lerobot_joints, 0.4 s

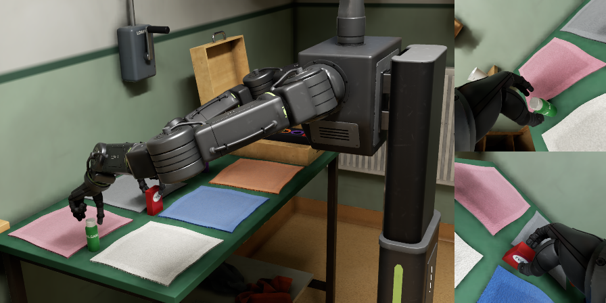R joints 74 -2 -100 64 41 -66 83, 590 96 891, 0 0 -100, 100 -1 0, 39, tips 13 15 104, 20 67 105, 5 66 105, -8 33 55, -18 33 50. L joints 67 58 -85 85 56 -43 40, 604 341 910, 0 0 -100, -100 1 0, 47, tips 12 -10 105, 20 -71 105, 5 -69 105, -8 -34 56, -18 -33 50. Torso joints 778. Base. Camera -351 1306 1532, 47 -82 -33, -87 -48 -4
{"right_j1.pos": 74.3, "right_j2.pos": -2.4, "right_j3.pos": -100.2, "right_j4.pos": 63.9, "right_j5.pos": 41.3, "right_j6.pos": -65.5, "right_j7.pos": 83.0, "right_grip.pos": 49, "right_thumb_x.pos": 12.9, "right_thumb_y.pos": 14.6, "right_thumb_z.pos": 104.2, "right_index_x.pos": 19.9, "right_index_y.pos": 66.8, "right_index_z.pos": 105.3, "right_middle_x.pos": 5.0, "right_middle_y.pos": 66.4, "right_middle_z.pos": 104.8, "right_ring_x.pos": -8.5, "right_ring_y.pos": 33.5, "right_ring_z.pos": 55.0, "right_little_x.pos": -18.1, "right_little_y.pos": 32.7, "right_little_z.pos": 49.6, "left_j1.pos": 67.3, "left_j2.pos": 58.4, "left_j3.pos": -84.7, "left_j4.pos": 85.0, "left_j5.pos": 55.5, "left_j6.pos": -43.3, "left_j7.pos": 39.6, "left_grip.pos": 59, "left_thumb_x.pos": 12.4, "left_thumb_y.pos": -9.8, "left_thumb_z.pos": 104.7, "left_index_x.pos": 19.8, "left_index_y.pos": -70.7, "left_index_z.pos": 105.4, "left_middle_x.pos": 5.0, "left_middle_y.pos": -68.7, "left_middle_z.pos": 105.2, "left_ring_x.pos": -8.3, "left_ring_y.pos": -34.0, "left_ring_z.pos": 55.6, "left_little_x.pos": -17.5, "left_little_y.pos": -32.5, "left_little_z.pos": 49.7, "t1.pos": 778.3, "forward.pos": 0.0, "left.pos": 0.0, "turn_left.pos": 0.0}

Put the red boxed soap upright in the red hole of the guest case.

{"right_j1.pos": 72.1, "right_j2.pos": -2.5, "right_j3.pos": -98.4, "right_j4.pos": 63.0, "right_j5.pos": 38.8, "right_j6.pos": -65.5, "right_j7.pos": 82.2, "right_grip.pos": 55, "right_thumb_x.pos": 13.0, "right_thumb_y.pos": 10.5, "right_thumb_z.pos": 104.1, "right_index_x.pos": 19.9, "right_index_y.pos": 66.5, "right_index_z.pos": 105.3, "right_middle_x.pos": 5.0, "right_middle_y.pos": 67.6, "right_middle_z.pos": 104.9, "right_ring_x.pos": -8.5, "right_ring_y.pos": 33.4, "right_ring_z.pos": 55.3, "right_little_x.pos": -18.1, "right_little_y.pos": 32.7, "right_little_z.pos": 49.8, "left_j1.pos": 66.5, "left_j2.pos": 58.1, "left_j3.pos": -84.9, "left_j4.pos": 84.4, "left_j5.pos": 54.8, "left_j6.pos": -42.3, "left_j7.pos": 40.0, "left_grip.pos": 53, "left_thumb_x.pos": 12.6, "left_thumb_y.pos": -10.9, "left_thumb_z.pos": 104.1, "left_index_x.pos": 19.8, "left_index_y.pos": -66.7, "left_index_z.pos": 105.3, "left_middle_x.pos": 5.0, "left_middle_y.pos": -67.6, "left_middle_z.pos": 105.1, "left_ring_x.pos": -8.3, "left_ring_y.pos": -33.5, "left_ring_z.pos": 55.9, "left_little_x.pos": -17.6, "left_little_y.pos": -32.6, "left_little_z.pos": 50.6, "t1.pos": 778.6, "forward.pos": -0.1, "left.pos": -0.2, "turn_left.pos": 0.0}
